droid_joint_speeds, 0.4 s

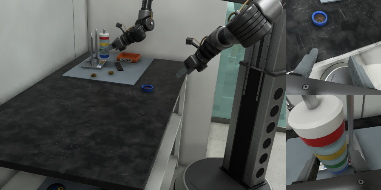R joints 45 66 -122 90 45 -56 -75, 437 -624 882, 68 -54 -50, -62 -79 0, 53. L joints 60 9 -123 111 -9 -46 -104, 298 -92 895, 16 -63 -76, -97 -26 0, 62. Torso joints 900. Base. Camera 1145 935 1348, -49 -78 -39, -86 51 4

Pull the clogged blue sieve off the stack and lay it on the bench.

[0.04, 0.00, 0.12, -0.16, -0.32, 0.12, 0.20, 0.59, 0.00, 0.00, 0.00, 0.00, 0.00, 0.00, 0.00, 0.44, 0.000, 0.000, 0.000, 0.000]
